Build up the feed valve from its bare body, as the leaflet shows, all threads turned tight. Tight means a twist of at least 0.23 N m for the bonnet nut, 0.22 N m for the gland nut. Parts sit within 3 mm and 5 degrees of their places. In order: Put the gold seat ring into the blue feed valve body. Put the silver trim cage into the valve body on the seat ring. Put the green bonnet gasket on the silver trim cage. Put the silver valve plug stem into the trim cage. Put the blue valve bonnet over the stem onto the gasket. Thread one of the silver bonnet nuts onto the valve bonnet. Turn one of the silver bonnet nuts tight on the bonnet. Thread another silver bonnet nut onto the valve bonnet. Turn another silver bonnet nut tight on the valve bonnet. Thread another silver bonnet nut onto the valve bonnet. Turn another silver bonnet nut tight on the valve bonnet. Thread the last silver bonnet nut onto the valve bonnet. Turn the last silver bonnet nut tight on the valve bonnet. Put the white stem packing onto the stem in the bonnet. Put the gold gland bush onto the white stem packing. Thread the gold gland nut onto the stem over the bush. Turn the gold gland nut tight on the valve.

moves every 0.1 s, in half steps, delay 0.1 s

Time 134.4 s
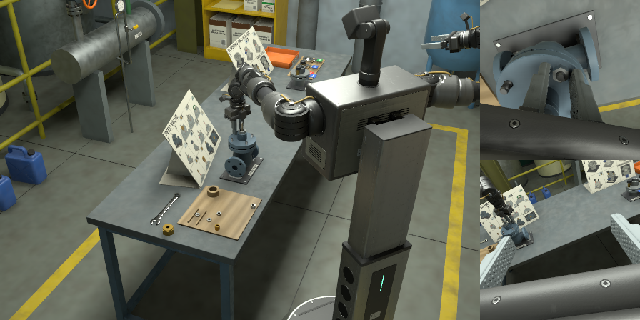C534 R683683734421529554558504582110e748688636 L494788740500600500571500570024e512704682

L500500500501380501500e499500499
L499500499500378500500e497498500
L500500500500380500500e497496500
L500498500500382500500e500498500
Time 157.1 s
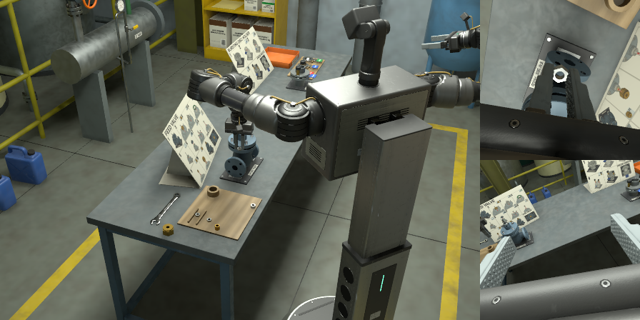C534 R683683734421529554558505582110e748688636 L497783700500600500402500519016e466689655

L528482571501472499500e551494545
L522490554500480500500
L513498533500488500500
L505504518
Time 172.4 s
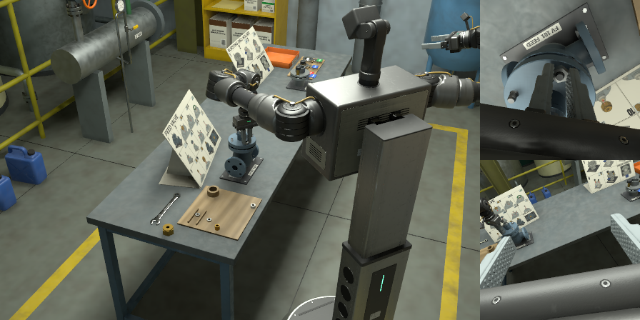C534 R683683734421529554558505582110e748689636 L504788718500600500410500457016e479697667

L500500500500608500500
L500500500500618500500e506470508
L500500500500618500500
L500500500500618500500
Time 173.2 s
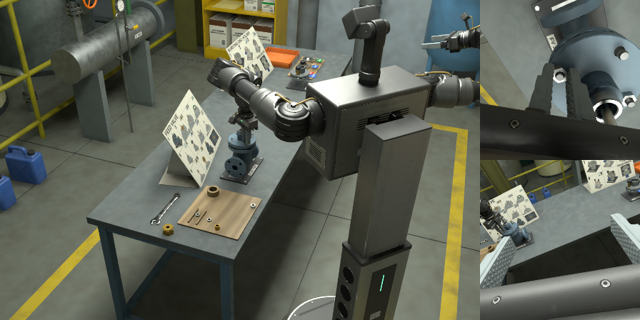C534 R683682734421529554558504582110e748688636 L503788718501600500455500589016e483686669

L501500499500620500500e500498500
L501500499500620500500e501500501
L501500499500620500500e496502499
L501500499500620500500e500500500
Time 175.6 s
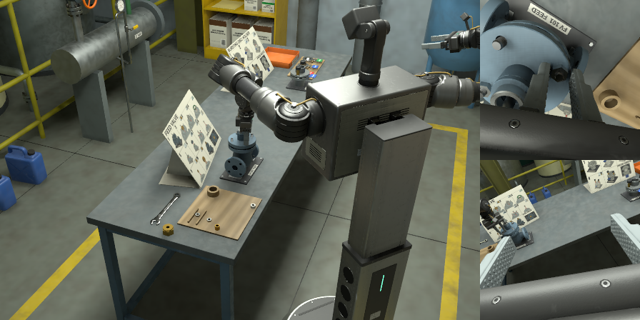C534 R683683734421529554558504582110e748689636 L504788718500600500491500400024e484684670

L500498500500408500500
L500498500500386500500
L500500500500380500500
L499500499500380500500
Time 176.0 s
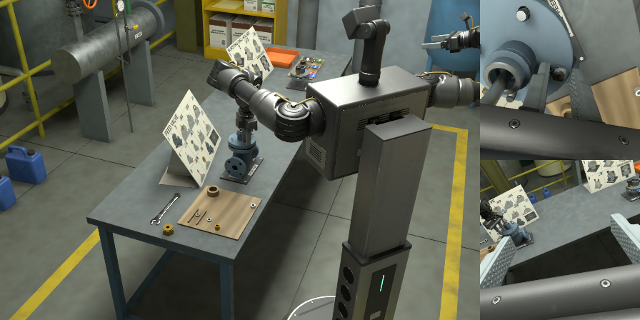C534 R683683734421529554558505582110e748689636 L504788718500600500554500416024e482688669

L500500500500380500500
L500500500500380500500
L500502500500380500500e497516497
L500502500500380500500
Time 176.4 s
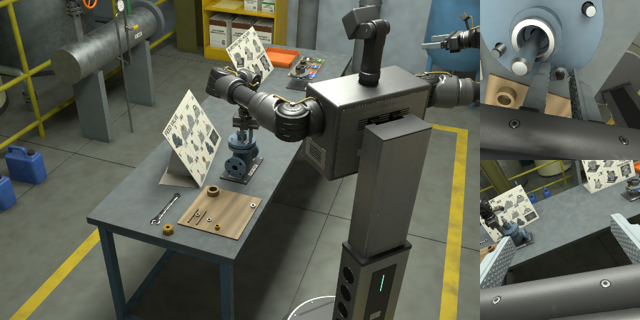C534 R683683734421529554558505582110e748689636 L504788718500600500599500488024e480694667

L500498500500380500500e500502503
L499500499500380500500e500496500
L500500500500380500500e501494499
L500500500500380500500e502500504
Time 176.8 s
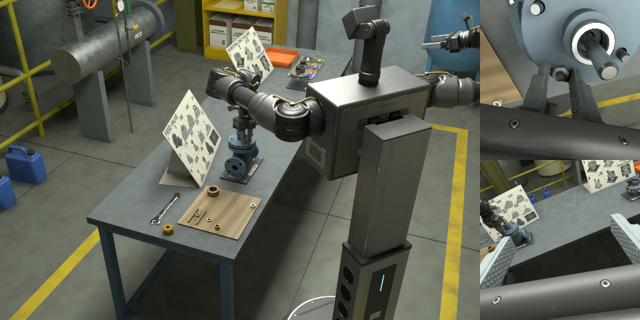C534 R683683734421529554558505582110e748689636 L503788718500600500573500568024e480695667

L500498500500382500500e500500500
L500500500500382500500e500502500
L500500500500380500500e500504500
L500500500500382500500e501498501
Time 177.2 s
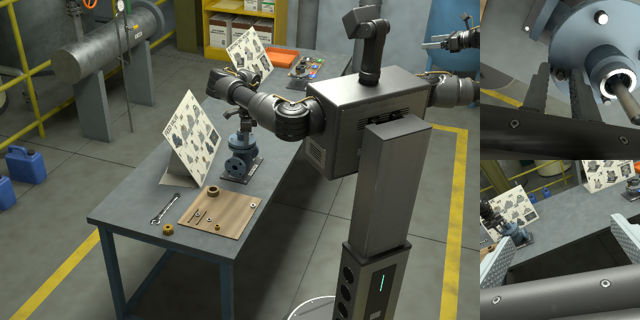C534 R683683734421529554558505582110e748689636 L504788718500600500495500600024e480695667

L499500499500382500500e500496500
L501500499500380500500e500502500
L500500500500378500500e501500501
L500498500500380500500e501498501
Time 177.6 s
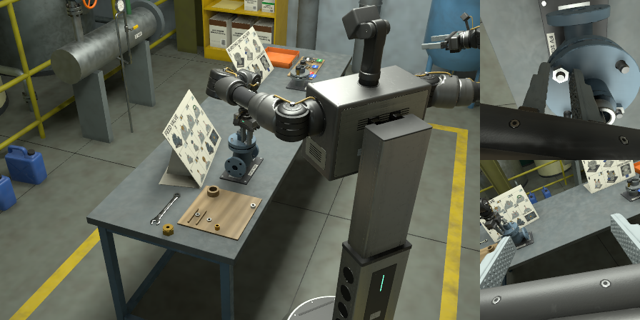C534 R683682734421529554558505582110e748689636 L504788718500600500420500560024e480695667

L499500499500382500500e500498500
L500500500501382499500
L500500500501388499500e494514495
L499500499499428499500
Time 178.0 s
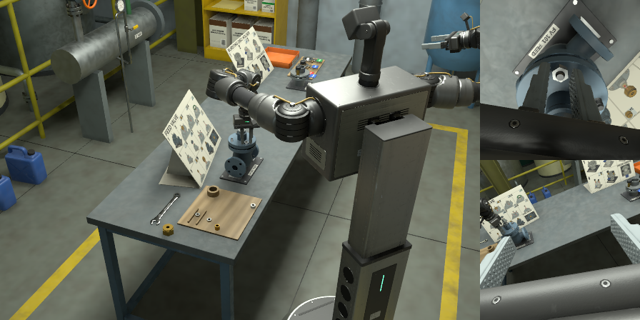C534 R683683734421529554558505582110e748689636 L504788718500600501402500478024e480696667

L500500500500472500500
hold
hold
hold
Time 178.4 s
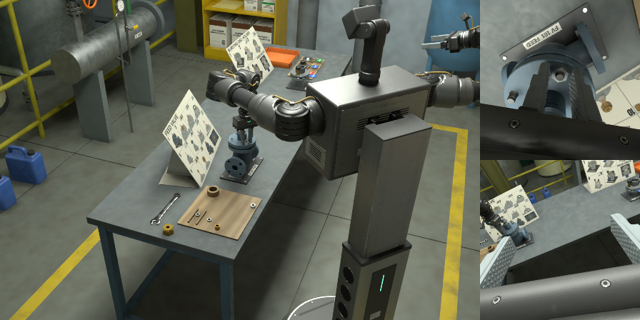C534 R683683734421529554558505582110e748689636 L504788718500600500410500457024e479697667

hold
L499500499500502500476
hold
hold
hold
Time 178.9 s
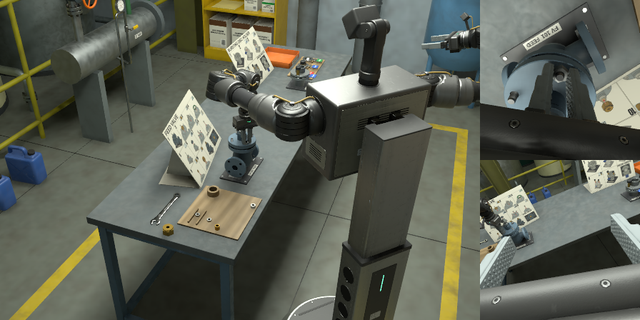C534 R683683734421529554558505582110e748689636 L504788718500600501409500458016e479697667

L500500500500526500500
L500500500500572500500
L500500500500606500500
L500500500500618500500e506472508
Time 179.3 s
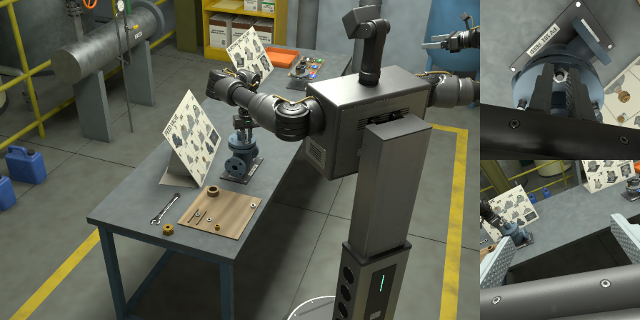C534 R683683734421529554558504582110e748689636 L504788718500600500400500491016e480696667

L500500500500620500500
L500500500500620500500
L500500500500620500500e512468508
L500500500500618500500
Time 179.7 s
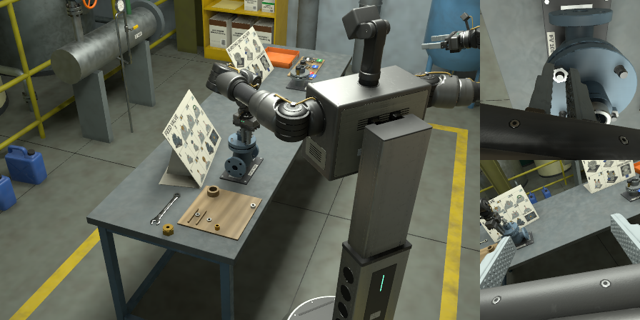C534 R683683734421529554558505582110e748689636 L503788718501600500429500570016e481691668

L501500499500620500500
L501500499501620501500e507484504
L501500499501620501500e506496502
L501500499500620500500e500500500
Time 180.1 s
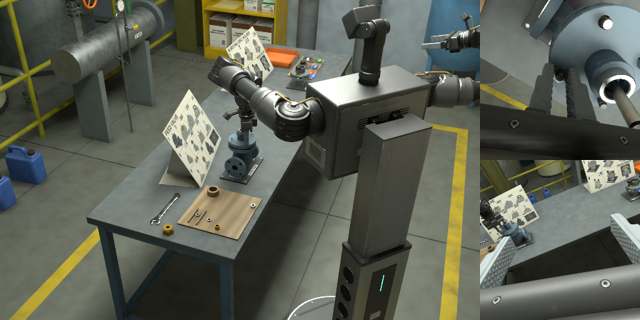C534 R683683734421529554558505582110e748689636 L503788718500600500508500600016e483685670

L501500499500620500500e500504500
L501500499500620500500e500506500
L500500497500618500500
L500500497500620500500e500500500
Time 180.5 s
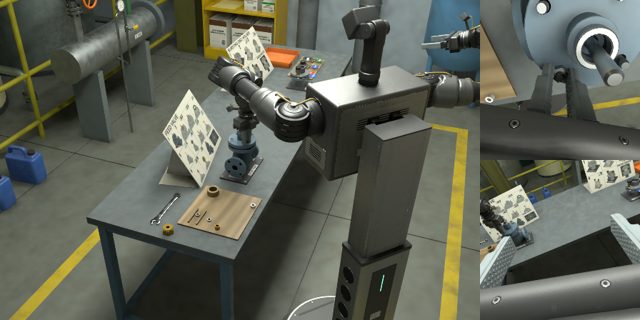C534 R683683734421529554558505582110e748689636 L503788718500600500581500558016e484685670

L500500497500620500500e494504498
L500500497500618500500e494504498
L500500497500618500500e500498500
L500500497500618500500e499504499
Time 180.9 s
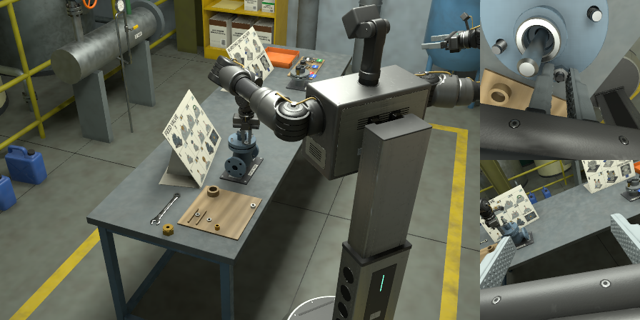C534 R683683734421529554558505582110e748689636 L504788718500600500597500475016e484685670

L500500497500620500500
L500500497500620500500e500496500
L500500497500620500500e500504500
L499500499500618500500
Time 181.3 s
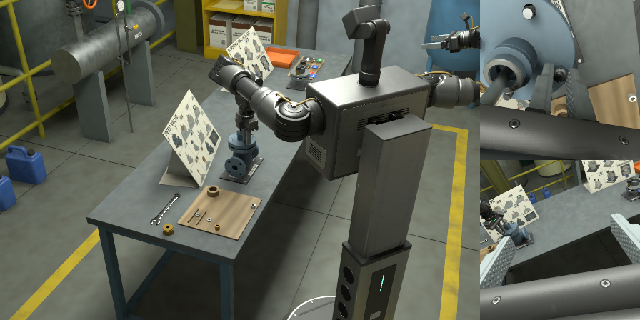C534 R683683734421529554558505582110e748689636 L504788718500600500542500409016e484685670

L499500499500592500500
L499500499500548500500
hold
hold
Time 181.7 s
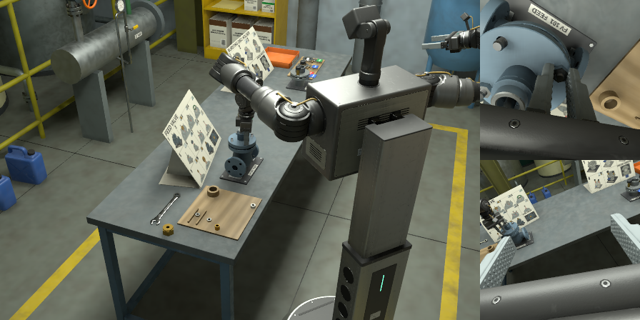C534 R683683734421529554558505582110e748689636 L504789718500600500491500400016e485683670

hold
L499500499500500500510
L499500499500500500508
hold
hold
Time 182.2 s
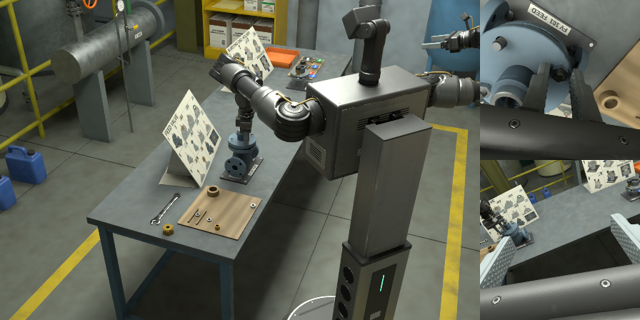C534 R683683734421529554558505582110e748689636 L504789718500600500491500400026e485683670

L500500500500474500500
L500500500500428500500
L500500500500392500500
L499500499500382500500
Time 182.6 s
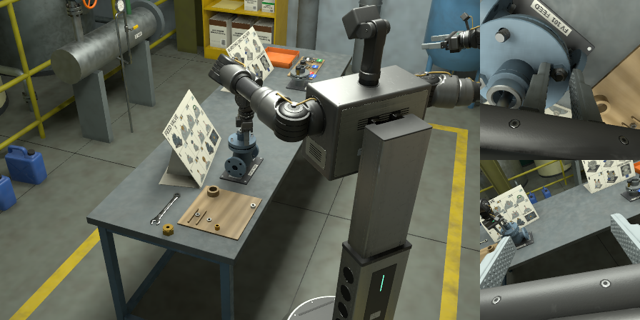C534 R683683734421529554558505582110e748689636 L504789718500600500514500401024e484685670

L500500500500382500500
L500500500500380500500
L500500500500378500500
L500500500500380500500
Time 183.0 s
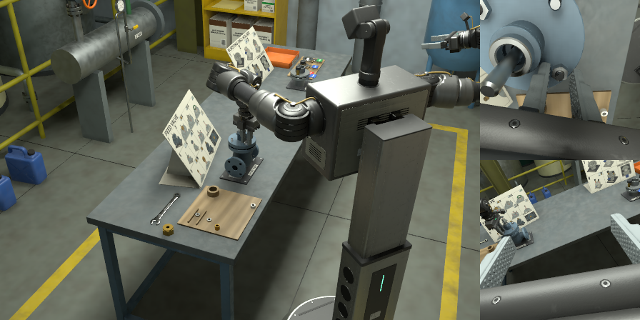C534 R683683734421529554558504582110e748689636 L504789718500600500585500447024e481691668

L500500500500382500500
L500500500500380500500e499512499
L500500500500380500500e501498501
L500500500499380499500e503494503
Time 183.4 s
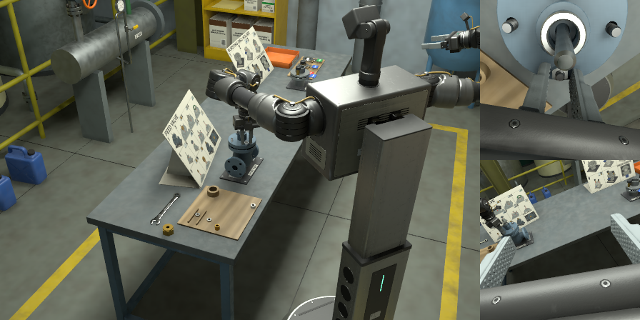C534 R683683734421529554558504582110e748689636 L503789718500600501595500531024e480696667

L500500500499382499500e503496505
L500500500500382500500e500502503
L500500500500382500500e499502499
L499500499500378500500e499500499
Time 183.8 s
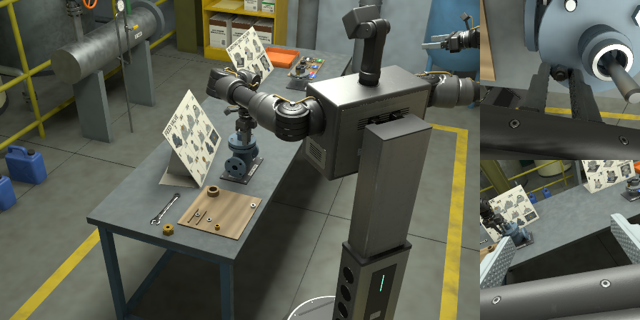C534 R683683734421529554558505582110e748689636 L504789718500600500538500592024e480695667

L499500499500380500500e500498503
L500500500500382500500e500500500
L500500500500380500500e500500500
L500500500500380500500e502500504
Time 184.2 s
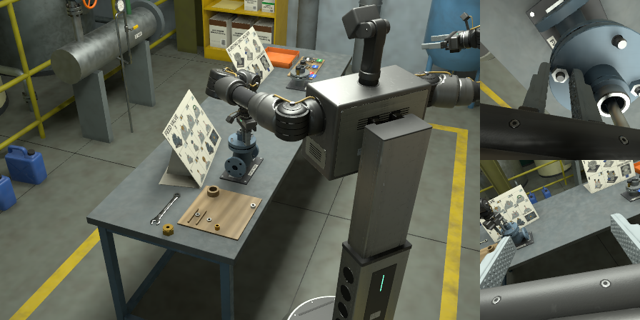C534 R683683734421529554558504582110e748689636 L503789718500600501453500589024e480695667

L500498500499380499500e502500504
L500500500499382499500e501504501
L499500499500380500500e499502499
L499500499500380500500e497504497
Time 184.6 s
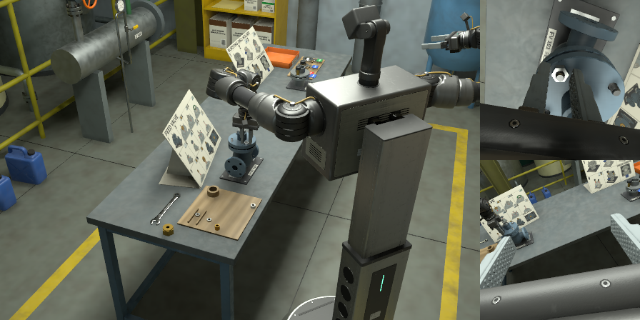C534 R683683734421529554558505582110e748689636 L504789718500600500402500521024e480696667

L500500500500406500500
L501500499500452500500
hold
hold
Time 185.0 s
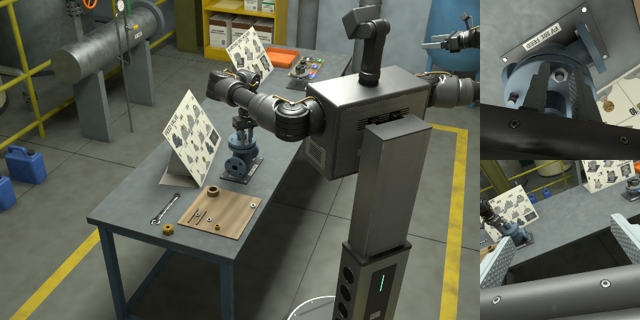C534 R683683734421529554558504582110e748689636 L504789718500600500409500458024e480697667

hold
L500500500500502500476
hold
hold
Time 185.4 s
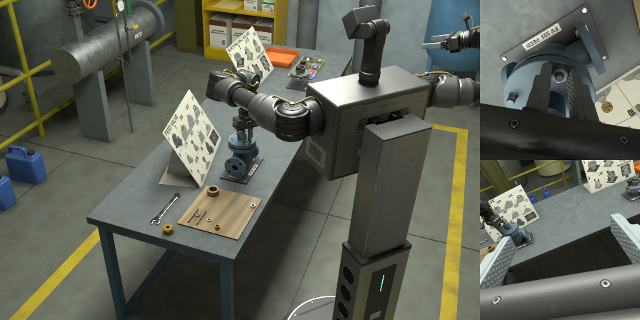C534 R683683734421529554558505582110e748689636 L504789718500600500409500458016e480697667

hold
L499500501500526500500
L499500501500572500500
L499500501500606500500e507472507
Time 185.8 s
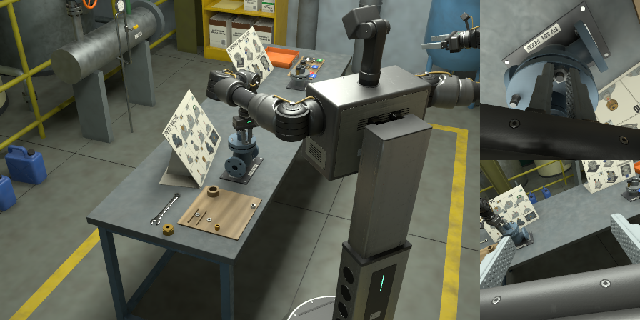C534 R683683734421529554558504582110e748689636 L504789718500600500404500471016e480697667

L499500501500618500500
L500500500500618500500
L500500500500618500500
L500500500500618500500e512470508
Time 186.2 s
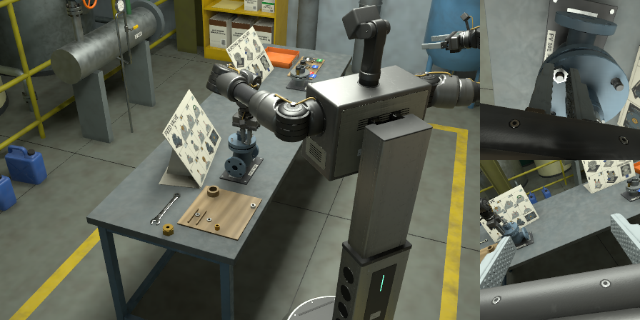C534 R683683734421529554558505582110e748689636 L503789718500600500415500552016e481691668

L500500500500618500500
L500500500500618500500
L501500499500618500500e507486504
L501500499500618500500e500498500
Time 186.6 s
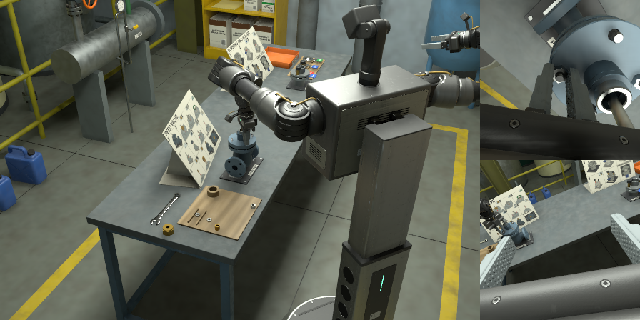C534 R683683734421529554558504582110e748689636 L503789718500600500484500599016e484686670

L501500499500618500500e494504498
L501500499500618500500e500504500
L501500499500620500500e500500500
L501500499500620500500e494502498
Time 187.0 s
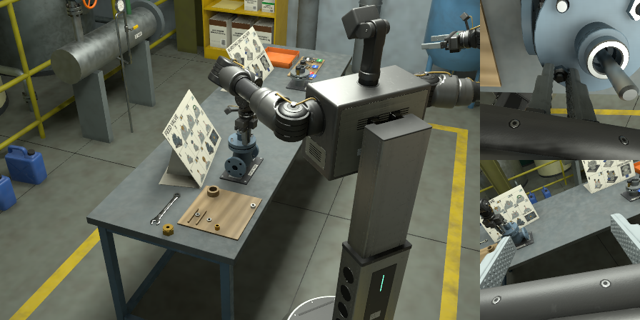C534 R683683734421529554558505582110e748689636 L503789718500600500565500576016e484686670

L501500499500618500500
L500500497500616500500e500496500
L500500497500618500500e500500500
L500500497500620500500e500500500
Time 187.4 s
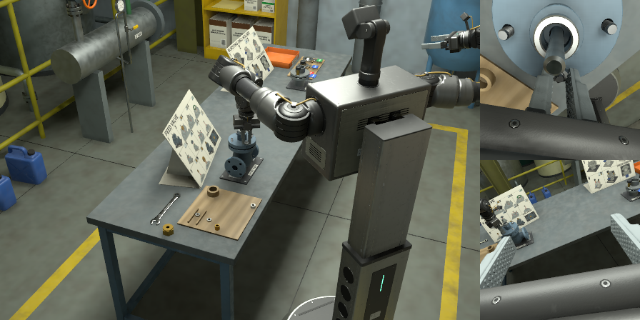C534 R683683734421529554558505582110e748689636 L504789719500600500600500501016e484685670

L500500497500620500500e499504499
L500500497500620500500e499506499
L498500496500618500500e499502499
L497500497500618500500e500498500
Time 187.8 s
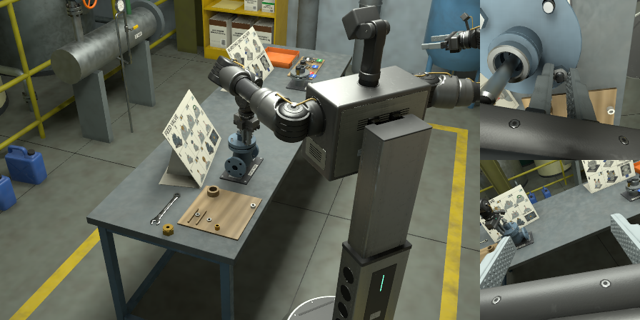C534 R683683734421529554558505582110e748689636 L504789718500600500565500424016e484686670

L497500497500620500500e500500500
L497500497499594501500
L499500499499550501500e501500501
hold
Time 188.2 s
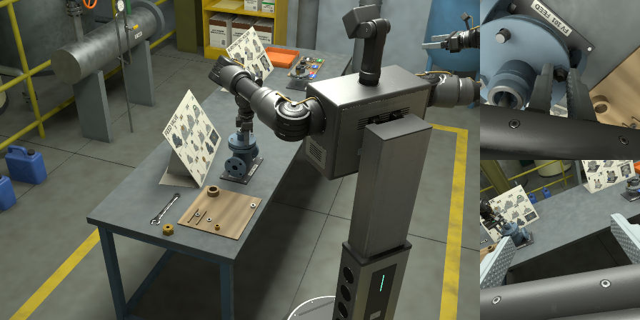C534 R683683734421529554558504582110e748689636 L504789718500600500501500400017e484685670

L500500500500506500500
hold
L499500499500504500510
L500500497500504500507
hold
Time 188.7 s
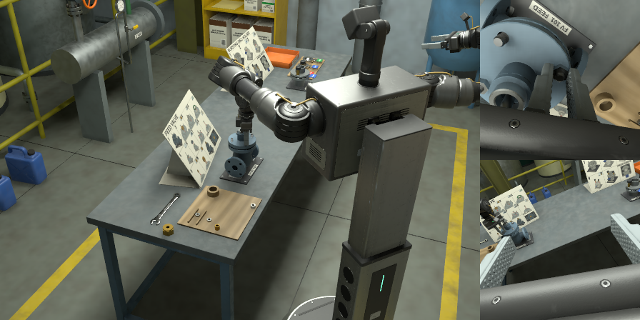C534 R683683734421529554558505582110e748689636 L503789718500600500498500400017e484686670

hold
hold
hold
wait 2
L499472501
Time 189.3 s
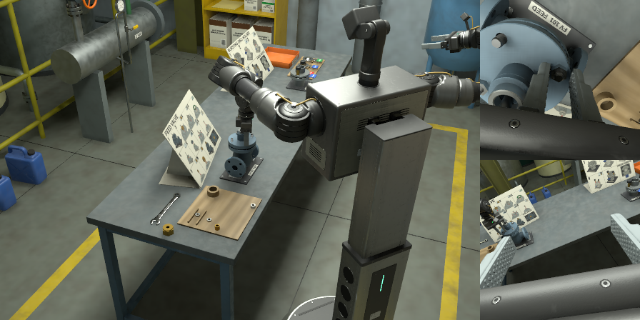C534 R683683734421529554558505582110e748689636 L504789718500600500496500400024e484685670

L500440500
L500412500
L498408496500498500500
L490430478500484500500
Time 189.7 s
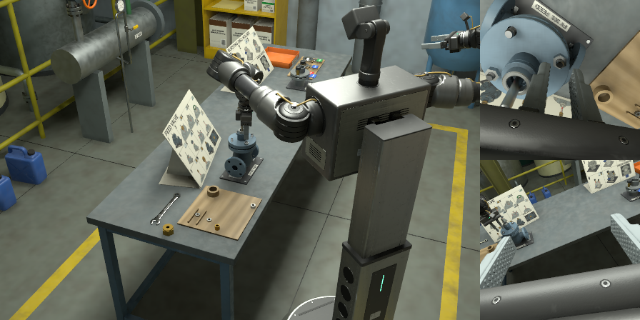C534 R683683734421529554558505582110e748689636 L503778718500600500496500400024e483678668

L479470452499466499500
L464502426499444499500
L452524409500426500503
L451534401500410500500
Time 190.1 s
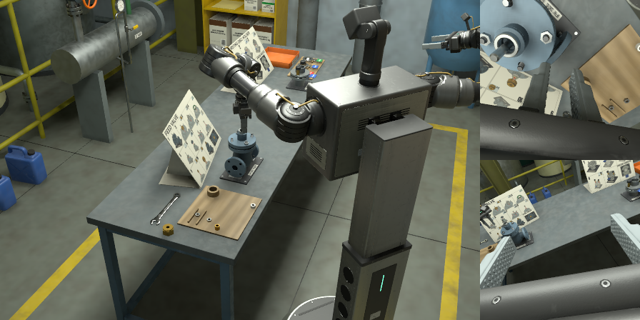C534 R683683734421529554557505582110e748689636 L500769709500600500519500402024e474672660

L454536401499402499500e427528425
L456538405499396499500
L458540409500394500500
L459542410500392500500
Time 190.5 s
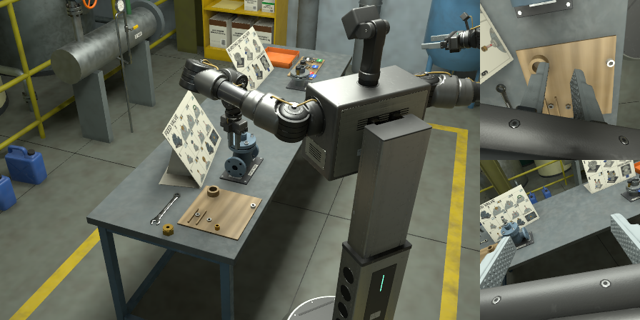C534 R683682734421529554557504582110e748689636 L489777689500600500578500437027e459679644

L458542412500392500500
L459544413499394499500e461534423
L461546415499394499500e467530423
L461548415499392501500
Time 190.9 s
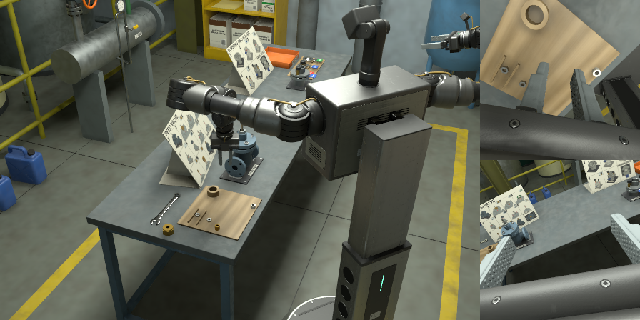C534 R683682734421529554557504582110e748689636 L481786670500600501599500511027e448687627

L461552415499392501500
L459558416500394500500
L459564416500398500500
L463570422500408500500
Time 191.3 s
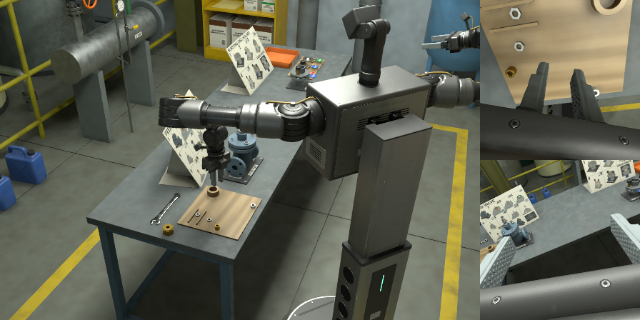C534 R683683734421529554558505582110e748689636 L472797652500600500563500578027e443695610

L467572431500418500500e496534441
L477562453500440500500e501528466
L487550472500460500500e502522483
L495536488500476500500
